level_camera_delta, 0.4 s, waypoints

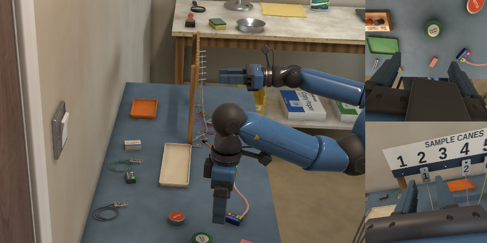R 156 724 1744, -100 5 3, 3 0 100, 36. L 122 797 1138, 0 100 0, 18 0 98, 94. Base. Camera 1737, 2 45 89, 100 -4 0

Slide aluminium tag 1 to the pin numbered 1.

R440510498500499500500 L500500500
